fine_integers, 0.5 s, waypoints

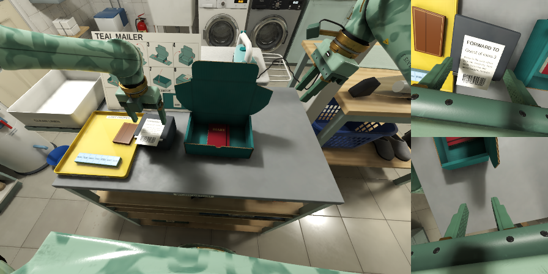R 546 -227 226, 0 26 -96, 100 2 1, 41. L 484 238 120, 1 -1 -100, 0 -100 1, 89. Base. Head 6 53. Camera 133 9 525, 59 7 -80, 11 -99 0
54602,-22733,22561,-20551,-21051,-2832,4084,48381,23769,12022,31338,-56,200,8928,0,0,0,1119,9300

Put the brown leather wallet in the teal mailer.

54611,-22759,22554,-20556,-21055,-2825,4084,49690,36269,8420,31440,-998,140,8428,-2,0,0,1118,9298
